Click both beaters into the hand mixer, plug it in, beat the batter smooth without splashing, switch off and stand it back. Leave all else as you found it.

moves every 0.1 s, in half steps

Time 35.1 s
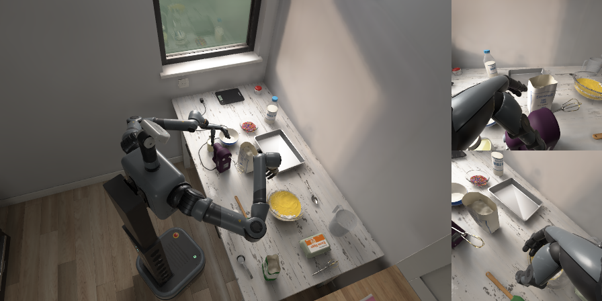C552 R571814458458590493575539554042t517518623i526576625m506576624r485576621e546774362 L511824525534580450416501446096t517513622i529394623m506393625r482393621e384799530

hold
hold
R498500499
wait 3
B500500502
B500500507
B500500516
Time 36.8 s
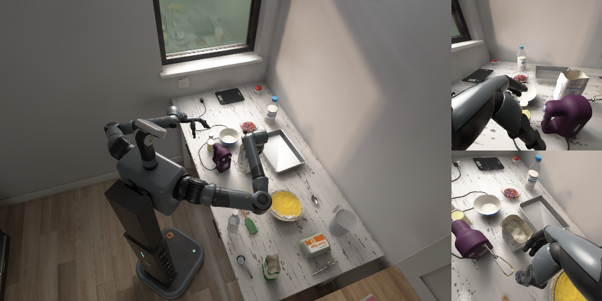C552 R553814497461590481557539572042t517518623i526576625m506576624r485576621e556774397 L477824545546580461434501425096t517513622i529394623m506393625r482393621e353799514

B500500575
L497500501 B500500579
B500500581
B500500582
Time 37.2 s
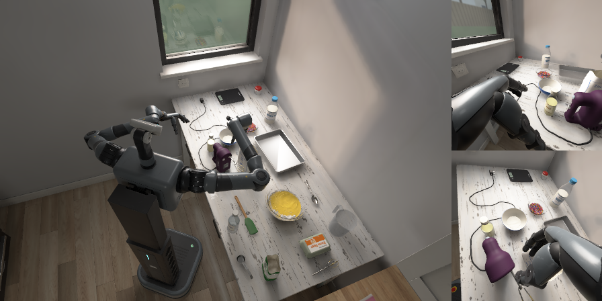C552 R529814524467590472538540583042t517518623i526576625m506576624r485576621e556774428 L444824553554580473453501412096t517513622i529394623m506393625r482393621e332799494

B500500583
B500500584
B500500583
B500500581
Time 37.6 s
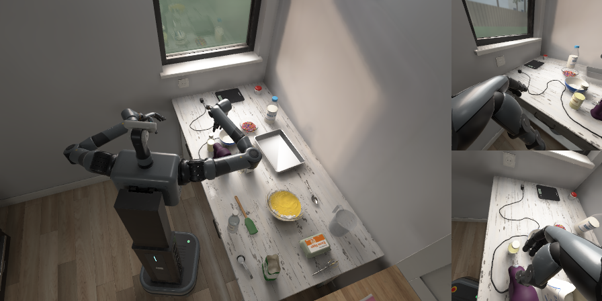C552 R499814546475590465516540590042t517518623i526576625m506576624r485576621e548774460 L409824554559580487477501403096t517513622i529394623m506393625r482393621e314799468

B500500578
L501498498 B500500576
B500500571
B500500566
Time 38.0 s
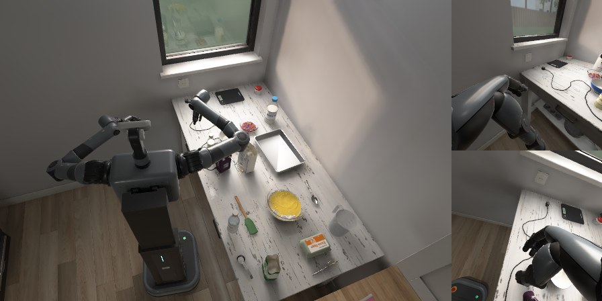C552 R466814559484590460496540592042t517518623i526576625m506576624r485576621e534774487 L377824546560580501499501400096t517513622i529394623m506393625r482393621e305799442

B500500560
B500500554
B500500548
R503500499 L504500502 B500500541
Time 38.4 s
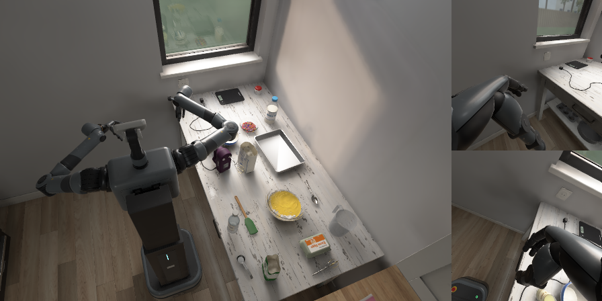C552 R441814564491590458480540590042t517518623i526576625m506576624r485576621e520774504 L355824536559580511516501401096t517513622i529394623m506393625r482393621e301799421

B500500532
B500500524
R504500502 B500500516
R506500501 L504500500 B500500508
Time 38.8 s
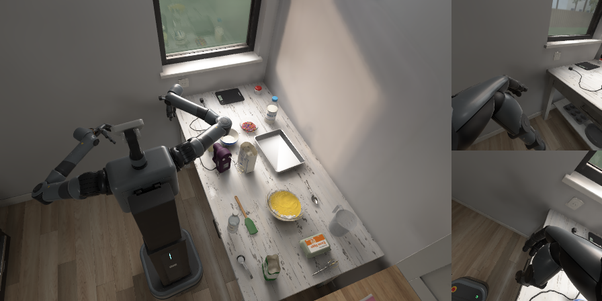C552 R429814565495590457473540588042t517518623i526576625m506576624r485576621e512774511 L346824531558580516524501403096t517513622i529394623m506393625r482393621e301799412

B498500502
B493500500
L501498498 B486500499
R500496496502502501500 B478500499
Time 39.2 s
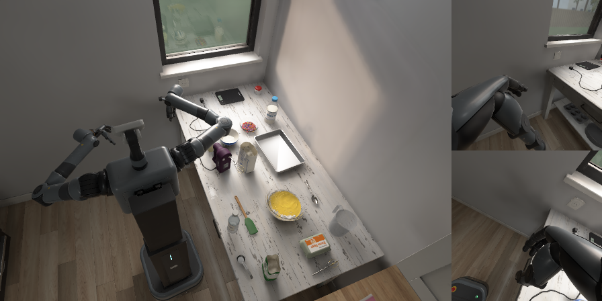C552 R430814563495590457473540588042t517518623i526576625m506576624r485576621e513774508 L347825528558580515524501403096t517513622i529394623m506393625r482393621e303799408

B470500500
R503496493 B464500500
B458500500
B452500500
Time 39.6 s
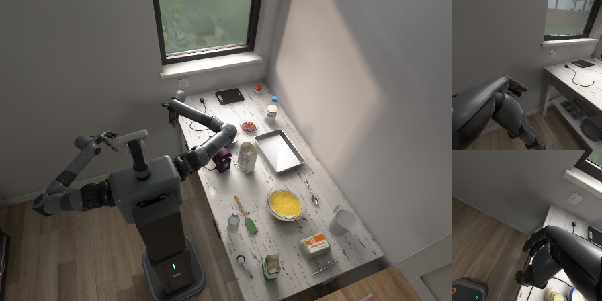C552 R436814551494591458473539588042t517518623i526576625m506576624r485576621e520774494 L353824516558580516524501403096t517513622i529394623m506393625r482393621e309799395

B447500500
B442500500
B438500500
B435500500
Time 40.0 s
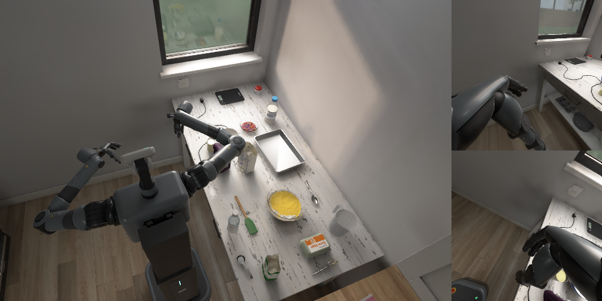C552 R447814527494590458473539588042t517518623i526576625m506576624r485576621e531774472 L365824492558580516524501403096t517513622i529394623m506393625r482393621e320799372

B432500500
B429500500
B428500500
B428500500
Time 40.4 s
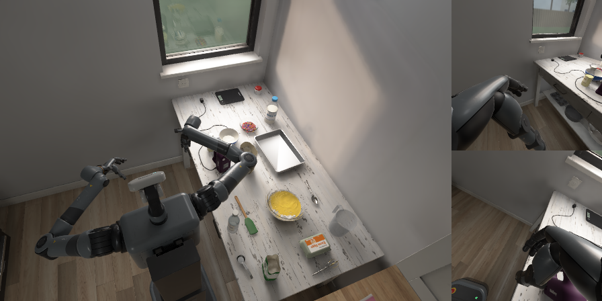C552 R461814499494591458473539588042t517518623i526576625m506576624r485576621e544774445 L378824464558580516524501403096t517513622i529394623m506393625r482393621e333799345

B429500500
B430500500
B432500500
B434500501
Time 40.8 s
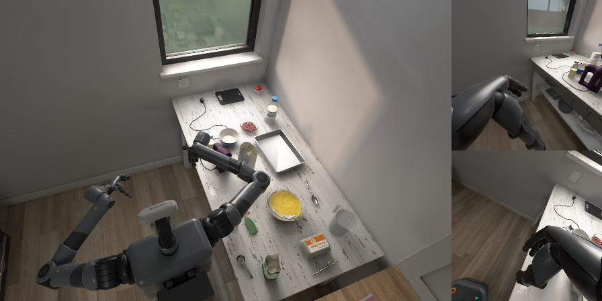C552 R474814471494591458473539588042t517518623i526576625m506576624r485576621e557774417 L391824436558580516524501403096t517513622i529394623m506393625r482393621e346799317

B437500501
B441500500
B446500500
B452500500
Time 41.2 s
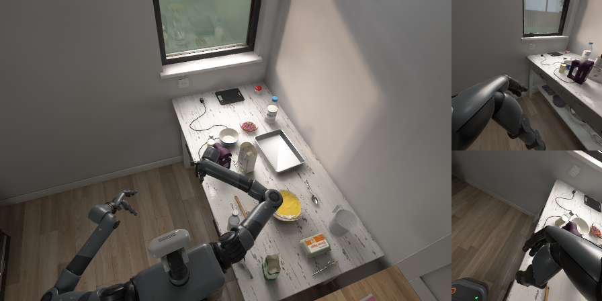C552 R484813450494591458473539588042t517518623i526576625m506576624r485576621e569774394 L401824415558580516524502403096t517513622i529394623m506393625r482393621e358799294

B457500500
B464500500
B470500500
L498502504 B477500500
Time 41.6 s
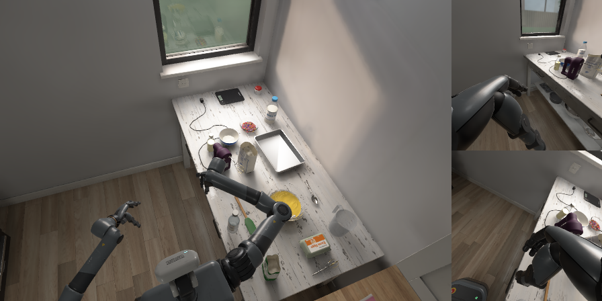C552 R492813433494591458473539588042t517518623i526576625m506576624r485576621e576774379 L410824398558580516525502403096t517513622i529394623m506393625r482393621e365799279

B485500500
B492500500
B498500495
B500500482
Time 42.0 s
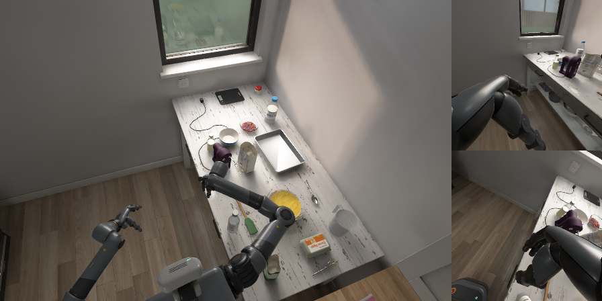C552 R495813429494591458474539588042t517518623i526576625m506576624r485576621e578774375 L412824394558580516524502403096t517513622i529394623m506393625r482393621e367799275

B500500463
R505500498 L506498501 B500500447
R511498496 L509496500 B500500440
B500500443
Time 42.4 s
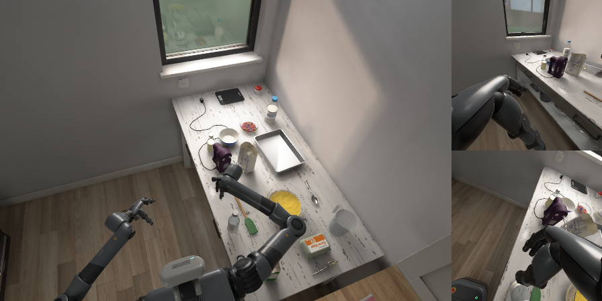C552 R516814427488591459486539591042t517518623i526576625m506576624r485576621e591774362 L429824404560580508511501401096t517513622i529394623m506393625r482393621e368799293

B500500453
B500500469
R491500500 L492502498
R491500500 B500500500
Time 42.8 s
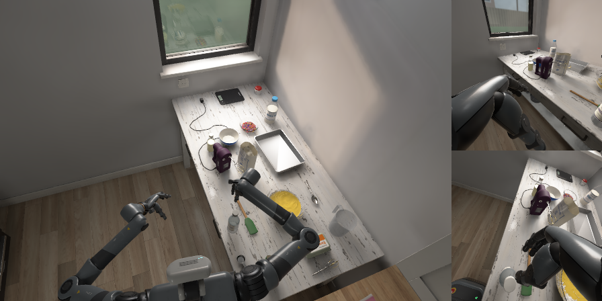C552 R532814424484591461495539592042t517518623i526576625m506576624r485576621e599774351 L443824410560580501500501400096t517513622i529394623m506393625r482393621e370799305

L495500497 B500500501
B500500498
B500500495
B500500492
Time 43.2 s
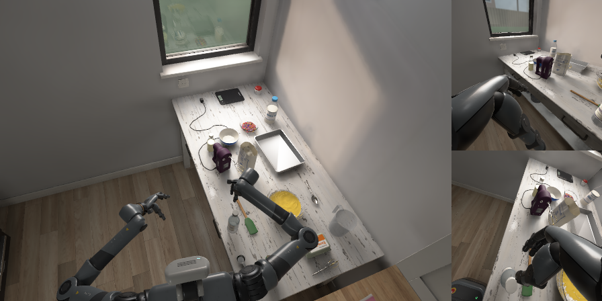C552 R531814424484591461496539592042t517518623i526576625m506576624r485576621e599774351 L442824410560580501500501400096t517513622i529394623m506393625r482393621e370799305

B500500489
B500500489
R498498499 B500500488
B500500488
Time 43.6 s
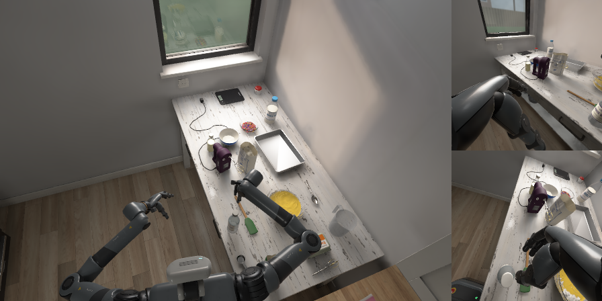C552 R536814422483591461498539592042t517518623i526576625m506576624r485576621e601774347 L446824411560580499497501400096t517513622i529394623m506393625r482393621e371799309

B500500487
B500500486
B500500484
B500500484
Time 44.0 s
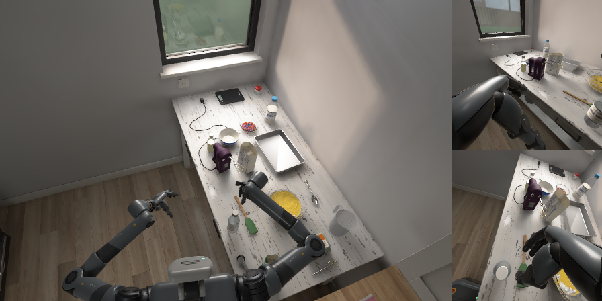C552 R542814420481591462502539592042t517518623i526576625m506576624r485576621e604774343 L452824413560580497493501400096t517513622i529394623m506393625r482393621e372799314

B500500484
B500500483
B500500482
B500500482
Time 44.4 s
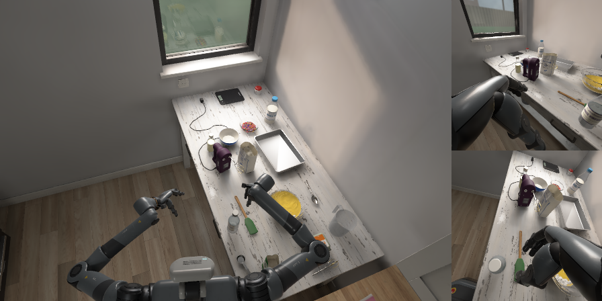C552 R549814417479591463507539592042t517518623i526576625m506576624r485576621e607774337 L459824415560580494488501401096t517513622i529394623m506393625r482393621e374799320

B500500483
B500500483
B500500483
B500500483
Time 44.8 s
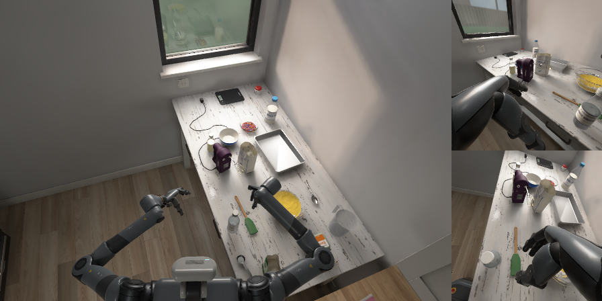C552 R556814414477591464512539591042t517518623i526576625m506576624r485576621e610774330 L467824416559580490482501402096t517513622i529394623m506393625r482393621e377799326

B500500483
B500500483
B500500484
B500500485
